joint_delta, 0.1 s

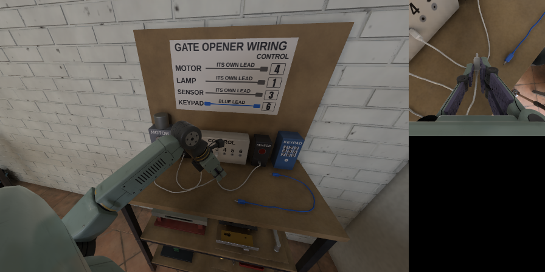R joints -107 87 63 122 74 84 7, 587 239 93, 46 -22 -86, -42 -91 0, 12. Torso joints 575. Base. Head 36 29. Camera 229 53 491, 71 51 -49, 58 -81 0

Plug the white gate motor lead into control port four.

R522536507492536474389495 B500500500 E499500
